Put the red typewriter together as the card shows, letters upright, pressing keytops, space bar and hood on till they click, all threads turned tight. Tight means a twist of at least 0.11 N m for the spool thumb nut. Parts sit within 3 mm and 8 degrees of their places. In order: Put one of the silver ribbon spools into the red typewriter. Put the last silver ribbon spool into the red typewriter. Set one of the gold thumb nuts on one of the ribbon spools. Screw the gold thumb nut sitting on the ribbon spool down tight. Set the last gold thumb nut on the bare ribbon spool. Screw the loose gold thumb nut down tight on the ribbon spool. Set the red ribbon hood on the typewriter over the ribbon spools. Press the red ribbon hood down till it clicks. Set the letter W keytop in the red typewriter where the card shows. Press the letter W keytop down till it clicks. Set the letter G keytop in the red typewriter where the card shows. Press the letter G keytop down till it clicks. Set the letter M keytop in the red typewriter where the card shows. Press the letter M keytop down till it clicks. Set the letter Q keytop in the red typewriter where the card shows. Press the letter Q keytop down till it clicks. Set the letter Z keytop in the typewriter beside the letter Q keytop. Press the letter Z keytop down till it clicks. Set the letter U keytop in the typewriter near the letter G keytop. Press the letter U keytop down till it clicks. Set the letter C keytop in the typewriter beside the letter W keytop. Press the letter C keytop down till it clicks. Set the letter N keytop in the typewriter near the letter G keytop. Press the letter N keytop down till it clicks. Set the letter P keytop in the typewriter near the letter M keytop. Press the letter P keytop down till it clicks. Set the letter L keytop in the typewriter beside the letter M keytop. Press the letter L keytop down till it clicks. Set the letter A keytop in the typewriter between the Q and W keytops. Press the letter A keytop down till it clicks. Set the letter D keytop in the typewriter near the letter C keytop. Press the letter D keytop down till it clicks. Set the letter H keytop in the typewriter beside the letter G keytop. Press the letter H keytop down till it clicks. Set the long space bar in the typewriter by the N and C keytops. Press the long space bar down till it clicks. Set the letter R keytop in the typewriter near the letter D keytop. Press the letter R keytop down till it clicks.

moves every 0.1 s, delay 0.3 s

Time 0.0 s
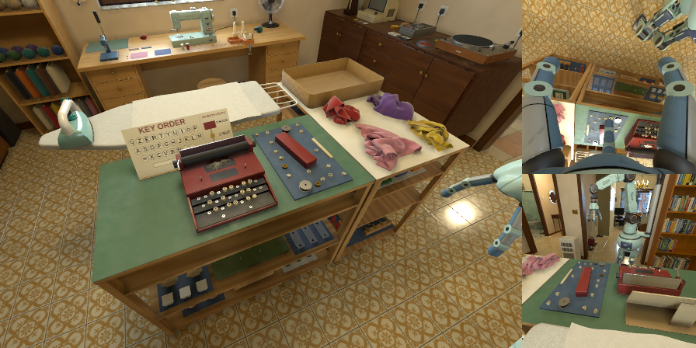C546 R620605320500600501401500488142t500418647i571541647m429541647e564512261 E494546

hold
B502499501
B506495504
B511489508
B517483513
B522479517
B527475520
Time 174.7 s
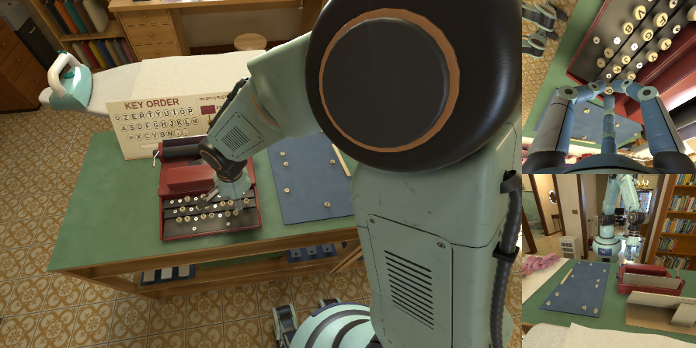C556 R477646328499599512472488595013t500486646i512507647m486508646e521520281 E492556

R461500501502503502500
R461500501502503502500
R462500502501503501500
R462501503501503501500
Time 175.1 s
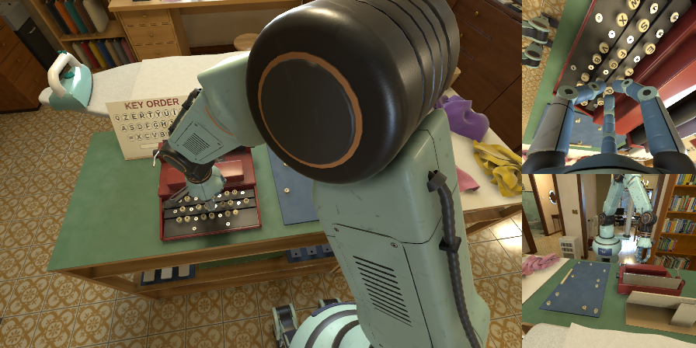C556 R460646328498599514476486596013t500486646i512507647m486508646e512525282 E492556

R461501503502503501500
R463501503502503501500
R469501503501503501500
R476502502501502501500
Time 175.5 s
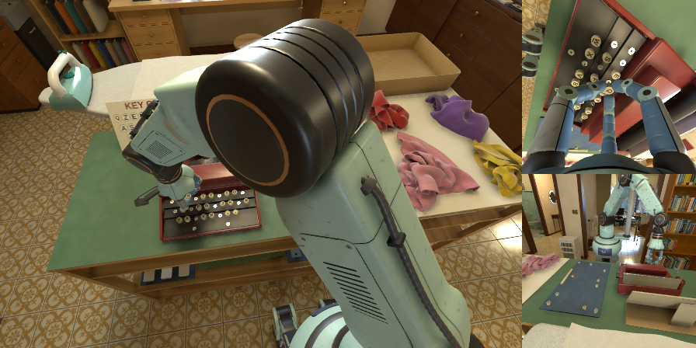C556 R443646328498599516481484597013t500486646i512507647m486508646e502532283 E492556

R486504501
R494505500
R499504500500500501500
hold
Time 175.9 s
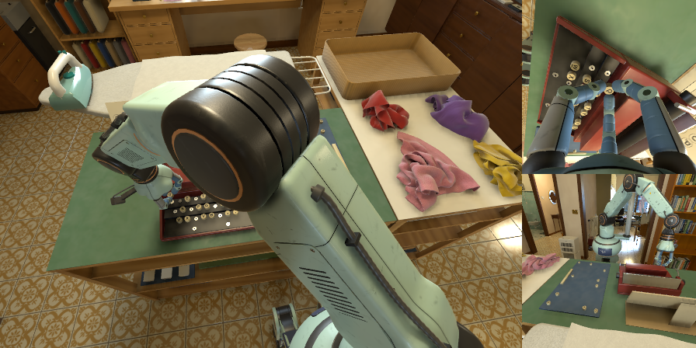C556 R432647329498598517484483597013t500486646i512507647m486508646e496537283 E492556

hold
hold
R500506499500503500500
R500511499500505501500
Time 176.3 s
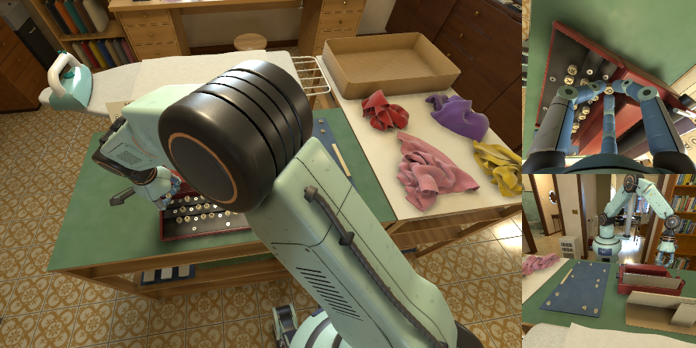C556 R432648329497598517485482597013t500486646i512507647m486508646e496538284 E492556

R500511499500504501500
R500509499500503501500
R500507499500503501500
R500505499500502500500
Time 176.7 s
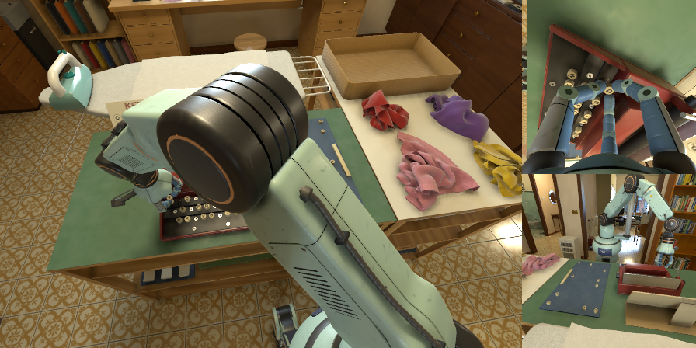C556 R432652329497598517490482598013t500486646i512507647m486508646e495539284 E492556

hold
hold
hold
Rt500501500i499500500m501499500
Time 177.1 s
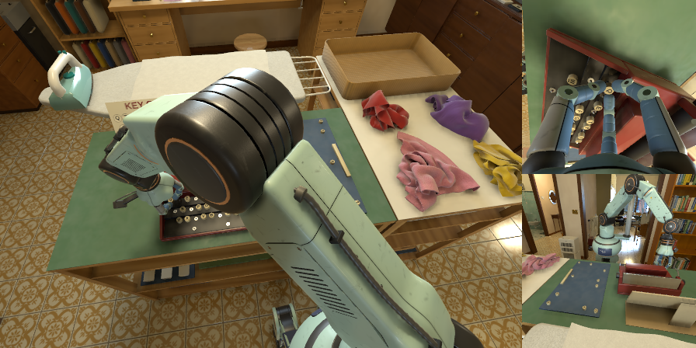C556 R432654329497598517493482598013t500486646i512507647m486508646e494540284 E492556

R500500501500501500500t500501500i499500500m500500501
R500499501t500498500i502501500m498501500
R500499500500500500500t500496500i503502500m497502500
R500497500500498500500t500497500i502502500
